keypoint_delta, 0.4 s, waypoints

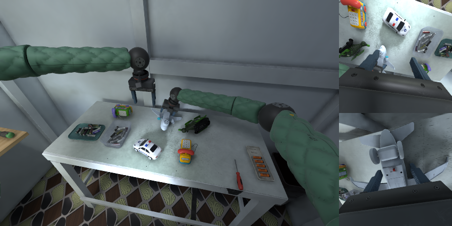R -20 642 764, -32 93 20, 94 33 -7, 76. L -124 393 564, 0 100 0, -99 0 17, 84. Base. Head 9 39. Camera 684, 0 64 77, 100 0 0

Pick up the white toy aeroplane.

R500500500532511498467488502 L500500500 B500500500
